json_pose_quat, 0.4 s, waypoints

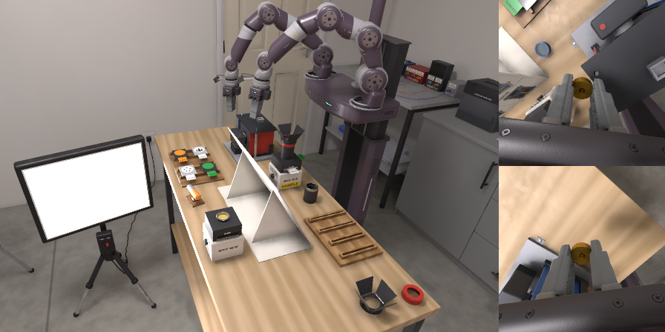R 467 -303 144, -1 1 -100, -68 -74 0, 24. L 466 5 238, 13 -2 -99, -75 -66 -9, 24. Base. Camera 995 1234 810, -33 -78 -53, -93 36 4
{"right": {"position": [0.467, -0.303, 0.144], "rotation": [0.001, -0.932, 0.363, 0.005], "gripper": 0.024}, "left": {"position": [0.466, 0.005, 0.238], "rotation": [0.019, -0.909, 0.412, -0.062], "gripper": 0.024}, "base": [0.000, 0.000, 0.000]}

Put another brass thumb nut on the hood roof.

{"right": {"position": [0.461, -0.260, 0.169], "rotation": [0.000, -0.956, 0.294, 0.005], "gripper": 0.000}, "left": {"position": [0.455, -0.008, 0.222], "rotation": [0.004, -0.915, 0.402, -0.019], "gripper": 0.000}}
